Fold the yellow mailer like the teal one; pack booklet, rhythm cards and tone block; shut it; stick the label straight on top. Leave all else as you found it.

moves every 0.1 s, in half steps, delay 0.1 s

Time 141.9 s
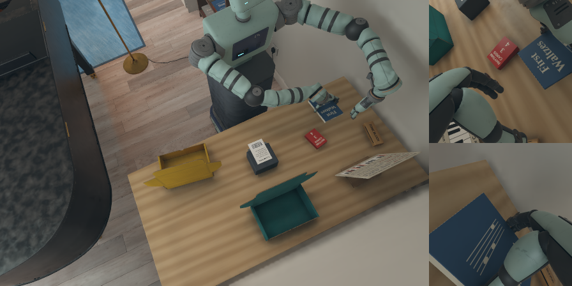C566 R608797417507598484591500541081t513481599i518595600m503594602e513739401 L637770395532592522575461553063t512499604i518423605m503422605e627719467

R402468457502514500500 L510504490494470500500
R404470457502514502500 L516506491492464500500
R406470457500514502500t499523506i499485504m501488502e414472448 L516506491492464500500
R404468457500514500500e412470456 L516506491494464498500
R404470455502512502500 L515506489494464498500
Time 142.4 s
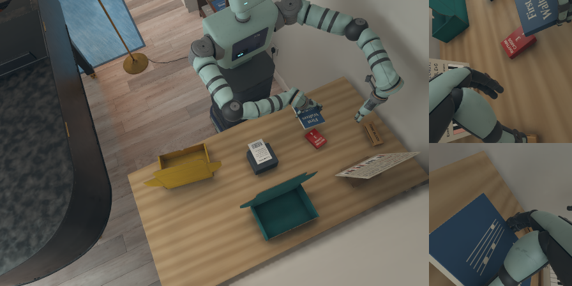C566 R583790404506598483596499530081t513481599i518595600m503594602e490732381 L640772393526593526559464572063t512499604i518423605m503422605e628720467

R402472455502512502500 L513506489492464500500
R402474459500514500500t498522505 L515506489492464500500
R402478463500518500500 L517506489492464500500m500501500
R400484465502522502500 L516506491492464498500
R397490469502524502500 L514506491492464498500
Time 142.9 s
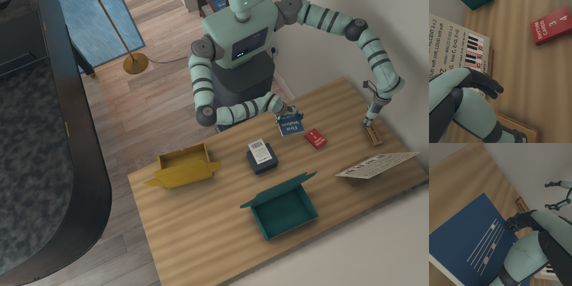C566 R556783393504598483599498516081t513482599i518595600m504595602e463726374 L645775389516595527530469590063t512499604i518423605m503422605e628721468

R397492471500524502500t499521505m500486502 L512504491492464500500
R395494471500524502500 L512506493492464500500
R395494471500524500500 L512506493492464500500
R397494471500526500500 L510506492492464500500
R397494471502526502500 L508506494492466500500
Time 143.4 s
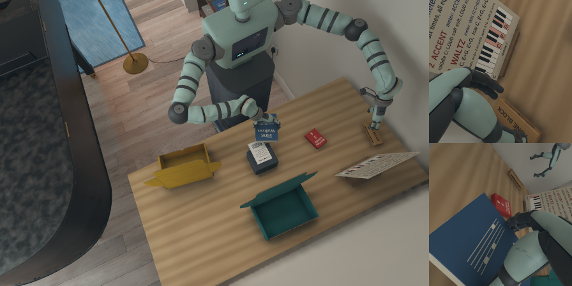C566 R528782384501599483600498493081t513482599i518595600m503595602e435722377 L649777386507597525497475597063t512499604i518423605m503423605e628721468

R395494471502524502500 L510506494492466500500
R395494471500524500500t499519505 L512508495492464500500e496496494
R397494471500526500500 L510508494492464500500
R399496469500530502500 L510506496492464500500
R403498467502534502500 L510506494492464500500
